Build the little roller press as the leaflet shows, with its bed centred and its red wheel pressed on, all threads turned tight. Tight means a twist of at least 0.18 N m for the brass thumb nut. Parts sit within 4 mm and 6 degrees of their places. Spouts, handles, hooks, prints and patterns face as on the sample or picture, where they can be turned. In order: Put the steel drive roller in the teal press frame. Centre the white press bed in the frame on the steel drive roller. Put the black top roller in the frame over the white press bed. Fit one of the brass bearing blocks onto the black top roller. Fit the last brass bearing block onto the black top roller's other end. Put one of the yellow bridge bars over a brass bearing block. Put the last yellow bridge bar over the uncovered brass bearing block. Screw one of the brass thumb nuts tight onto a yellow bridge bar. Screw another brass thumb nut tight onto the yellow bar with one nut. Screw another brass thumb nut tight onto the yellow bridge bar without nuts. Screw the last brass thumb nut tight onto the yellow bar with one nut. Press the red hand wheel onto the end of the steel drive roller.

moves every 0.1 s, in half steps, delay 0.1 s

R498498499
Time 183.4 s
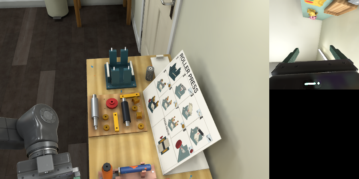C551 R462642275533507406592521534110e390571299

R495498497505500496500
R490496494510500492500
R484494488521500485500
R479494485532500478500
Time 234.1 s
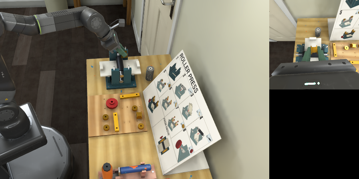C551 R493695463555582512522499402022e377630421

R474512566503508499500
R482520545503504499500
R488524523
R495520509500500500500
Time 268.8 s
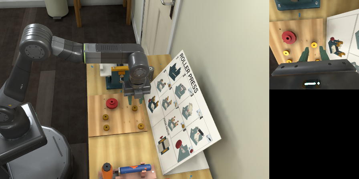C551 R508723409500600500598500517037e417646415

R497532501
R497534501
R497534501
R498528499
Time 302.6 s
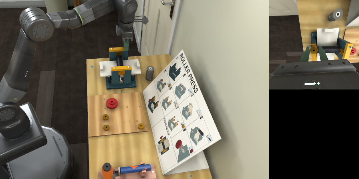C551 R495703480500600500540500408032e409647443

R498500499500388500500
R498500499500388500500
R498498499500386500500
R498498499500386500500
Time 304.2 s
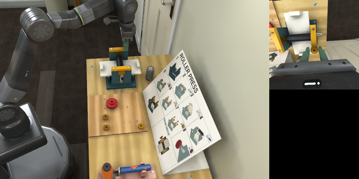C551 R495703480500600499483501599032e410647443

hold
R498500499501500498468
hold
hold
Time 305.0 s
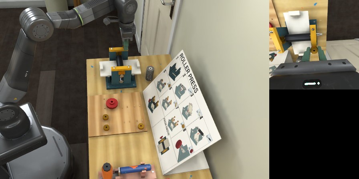C551 R494703480500600500489500599026e409647443

R498498499500578500500
R498498499500600500500
R498498499500610500500
R499498497500612500500
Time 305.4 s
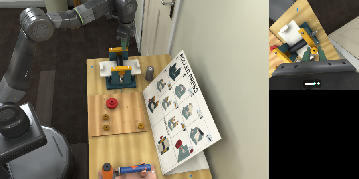C551 R494703480500600500554500584026e410647443

R499498497500612500500
R499498497500612500500
R498498499500612500500
R498498499500614500500
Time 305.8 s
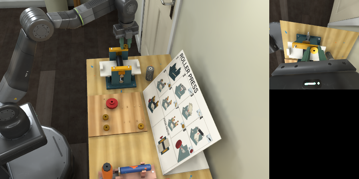C551 R495703480500600500596500527026e410647443

R498498499500614500500
R498498499500612500500
R498498499500612500500
R497498498500612500500
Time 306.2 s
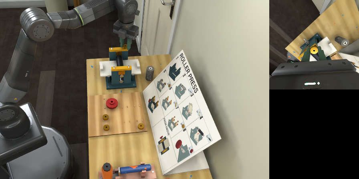C551 R495703480500600500578500438026e410647443

R497498498500612500500
R497498498500612500500
R497498498500612500500
R497498498500612500500
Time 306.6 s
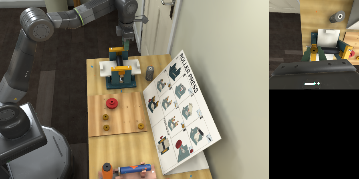C551 R495703480500600500517500401026e410647443

R498498499500614500500
R498498499500614500500
R498498499500614500500
R498498499500616500500
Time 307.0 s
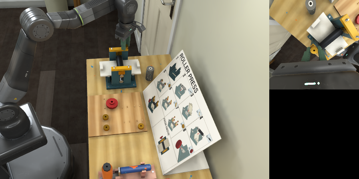C551 R494703480500600500440500420025e410647443

R498498499500616500500
R498498499500612500500
R498498499500592500500
R498498499500568500500
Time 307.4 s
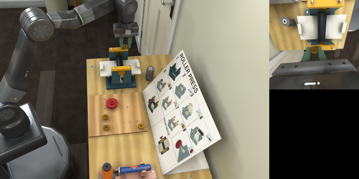C551 R495703480500600500401500489026e410647443

R498498499500538500500
hold
hold
hold
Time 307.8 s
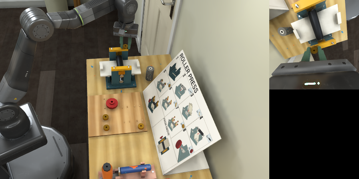C551 R495703480500600500401500511025e410647443

R498498499500526500500
R498498499500546500500
R498498499500536500500
hold
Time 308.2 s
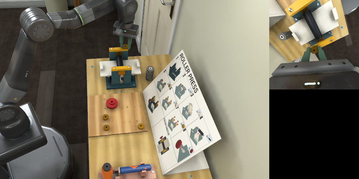C551 R495703480500600500405500531026e410647443

hold
R498498499500502500511
hold
hold
hold
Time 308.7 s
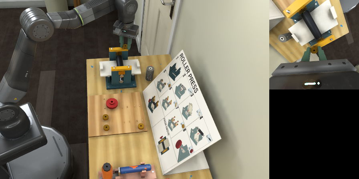C551 R495703480500600500405500532034e410647443

hold
hold
R497482493
R495468485500496500500
R488470455500468500500
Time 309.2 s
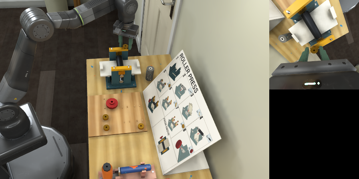C551 R495702480500600500405500532037e410647443

R482482426500438500500
R478488409500422500500
R478494414500416500500
R480498422500416500500
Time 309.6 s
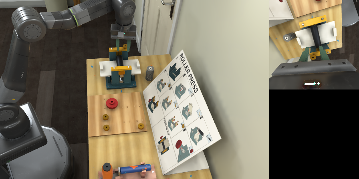C551 R491697464500600500401500487037e403640433

R483500428500416500500
R484500434500416500500
R485500437500414500500
R485500441500414500500
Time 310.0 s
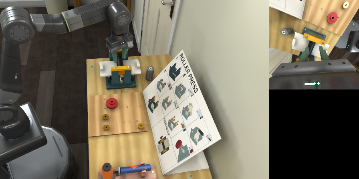C551 R488698451500600500422500437037e398637427

R485502444500416500500
R485506444498416499500
R485506444498416499500
R486508447500414500500
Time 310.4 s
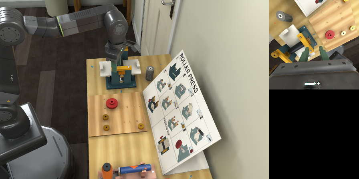C551 R485699437500600500482500402037e393634421

R486510447500414500500
R485514444500416500500
R485516444500416500500
R485520441500416500500
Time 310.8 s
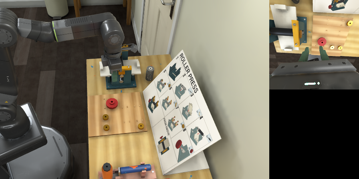C551 R482701426500600500537500407037e391633418

R484524438498414499500
R484530434498414499500
R484536431500416500500
R480540429500420500500
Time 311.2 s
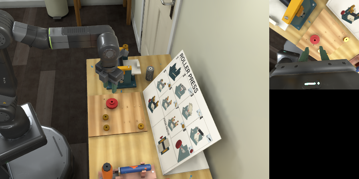C551 R479707413500600500585500447037e388632414

R482544430498426499500
R485544444498446499500
R489544460500470500500
R494534480500488500500
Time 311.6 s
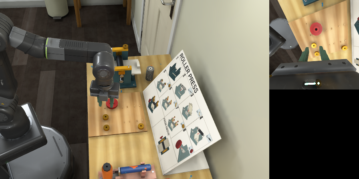C551 R476718398500600500600500498037e389632410

R496522491
R497510498
hold
hold
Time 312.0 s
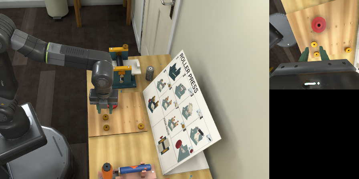C551 R475722396500600500600500501037e389632409

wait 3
R499498502
hold
R499500502
R499500502
hold
R497500501
R497510501
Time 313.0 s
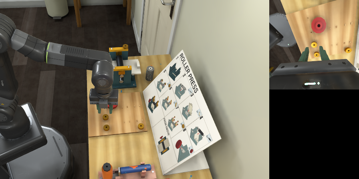C551 R475722396500600500600500501037e390632409

R500522500
R500530500
R497536501
R497534501
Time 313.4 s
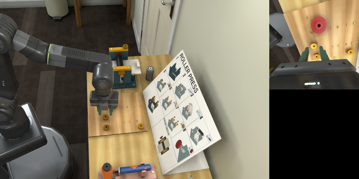C551 R476726396500600500600500501037e391633409

R499530502
R497522501
R498514499
R498506499
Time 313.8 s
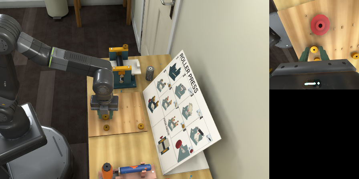C551 R475733396500600500600500501037e394634410

hold
hold
hold
R499498502500498500463
hold
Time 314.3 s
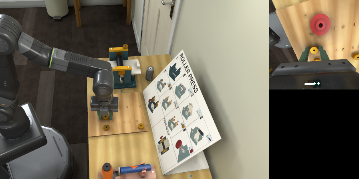C551 R475734396500600500600500501037e394634410

hold
hold
hold
hold
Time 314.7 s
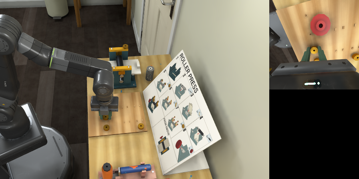C551 R476734396500600500600500501025e394634410

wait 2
R497484501
R497466501
R499448509498496499500
R500438523500488500500
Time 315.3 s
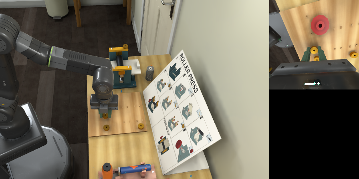C551 R476728397500600500600500503025e392633410

R499432544500472500500
R499430563500458500500
R500428573500448500500
R501426575500440500500
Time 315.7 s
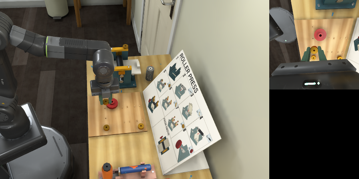C551 R476715407500600499597500525025e387632412

R501432578502432501500
R502438581502426501500
R501448583502424501500
R500456587500422500500
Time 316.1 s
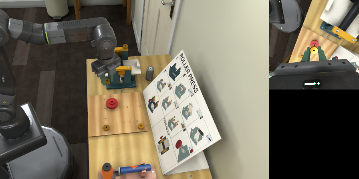C551 R476701424499600499571501570025e385631415

R501466590501420498500
R501474594502420501500
R501484597502424501500
R501492602502428501500
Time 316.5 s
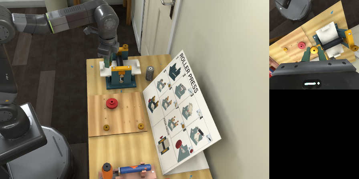C551 R477694444499600499520501598025e387632421

R499496600502434501500
R500498599503440499500
R502500593501450498500
R500504580500462500500
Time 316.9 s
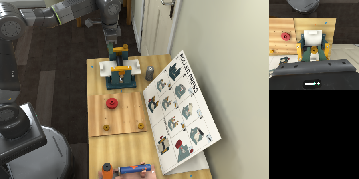C551 R477694465500600500473500596025e391635429

R498512560502474501500
R498522541503486499500
R499522521501494498500
R500518507500498500500
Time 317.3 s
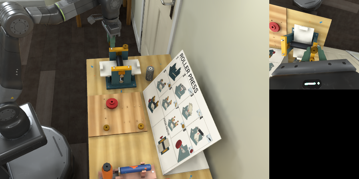C551 R477697477500600500457500590025e395638436

hold
R498502499
hold
hold
hold
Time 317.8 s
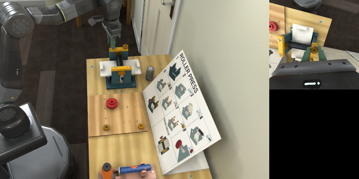C551 R478699478500600500456500590025e395638436

hold
hold
R498498496
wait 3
R500502500
R500506500
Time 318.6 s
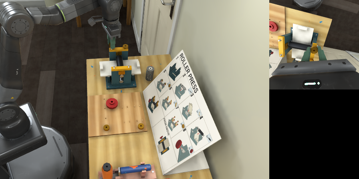C551 R477699477500600500456500590025e395638436

R498510499
R498508499
R498508499
R498508499
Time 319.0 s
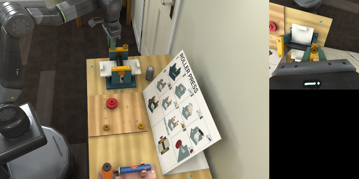C551 R478701478500600500456500590025e395638436

hold
hold
R498500499501524498500
R498500499501552498500
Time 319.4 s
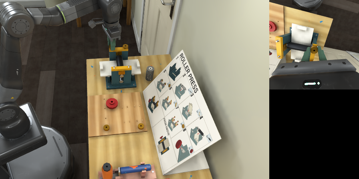C551 R478702477500600500456500590025e395638436

R498500499500580500500
R498500499500600500500
R498500499500610500500
R498500499500614500500
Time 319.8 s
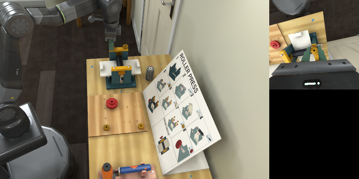C551 R478702478500600500509500600025e395638436

R500500500500614500500
R500500500500612500500
R500500500500612500500
R500500500500612500500
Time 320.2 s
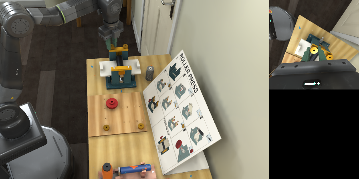C551 R478702478500600500580500560025e395638436

R498500499500612500500
R498500499500612500500
R498500499500612500500
R498500499500612500500
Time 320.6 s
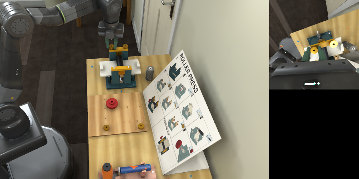C551 R478702478500600500598500481025e395638436

R498500499500612500500
R498500499500612500500
R498500499500614500500
R498500499500614500500
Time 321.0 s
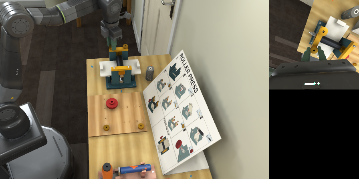C551 R478702478500600500552500414025e395638436

R498500499500612500500
R498500499500612500500
R498500499500612500500
R498500499500612500500
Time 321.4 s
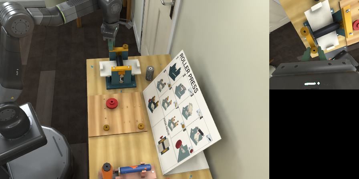C551 R478702478500600500471500404025e395638436

R498500499500612500500
R498500499500612500500
R498500499500612500500
R498500499500610500500
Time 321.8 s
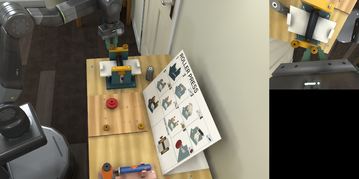C551 R478702477500600500410500457025e395638436

R498500499500592500500
R498500499500566500500
R498500499500536500500
hold
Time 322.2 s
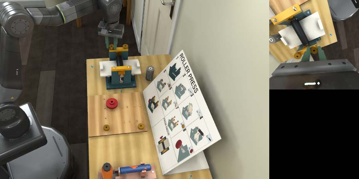C551 R478702477500600500403500522025e395638436

R498500499500502500500
hold
R498500499500500500510
R498500499500500500506
hold
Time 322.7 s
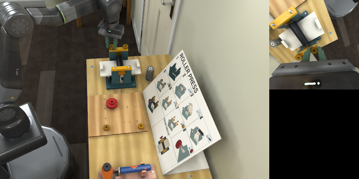C551 R478702477500600500404500528025e395638436

hold
R498498499500496500500
R498498499500476500500
R498498499500450500500
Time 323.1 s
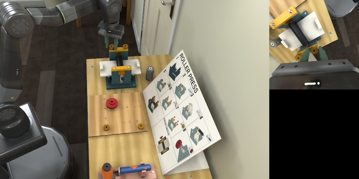C551 R478702477500600500403500525031e395638436

R498498499500422500500
R498498499500400500500
R500498500500390500500
R500498500500388500500
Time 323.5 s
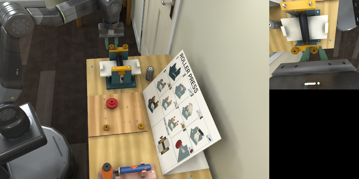C551 R478702477500600500407500464031e395638436

R498498499502388501500
R498498499502386501500
R498498499500386500500
R500500500500388500500
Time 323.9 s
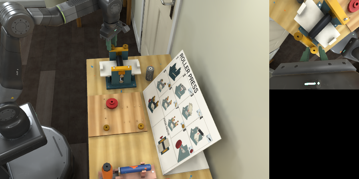C551 R478702478500600500455500411031e395638436

R498500499500388500500
R498498499500388500500
R498498499500388500500
R498498499500388500500
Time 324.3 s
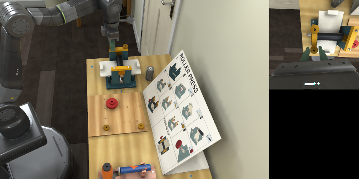C551 R478702478500600500536500407031e395638436

R498498499500388500500
R497498501500388500500
R497500501500388500500
R498500499500388500500
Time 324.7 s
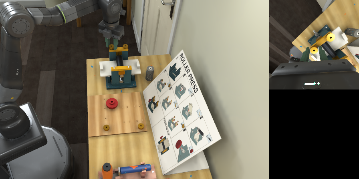C551 R478702478500600500593500464031e395638437

R498498499500388500500
R498498499500388500500
R497498498502388501500
R497498498502388501500
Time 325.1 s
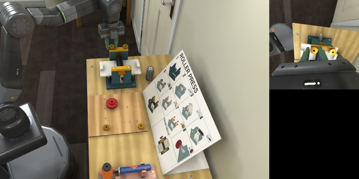C551 R478702478500600499590500544031e395638437

R499498497501388498500
R498498499501386498500
R498498499500386500500
R498498499500392500500
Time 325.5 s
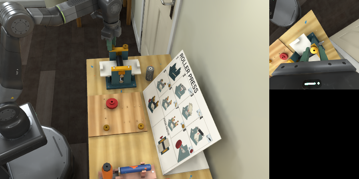C551 R477702478500600500517500599031e395638436

R498500499500410500500
R498498499500434500500
R498498499500464500500
hold
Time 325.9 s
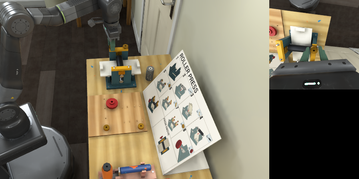C551 R478702478500600500462500592031e395638436

hold
R499498497500500500469
hold
hold
